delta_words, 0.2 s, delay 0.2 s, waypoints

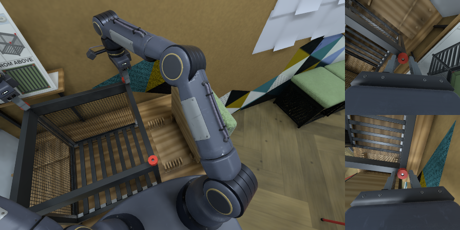R -208 473 533, 0 100 0, -59 0 81, 35. L -574 471 382, -2 100 5, -81 -4 58, 35. Base. Camera 881, 0 82 58, 100 0 0

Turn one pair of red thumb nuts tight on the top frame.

R right 0 cw 12 close 21 L away 1 cw 11 close 21 B500500501
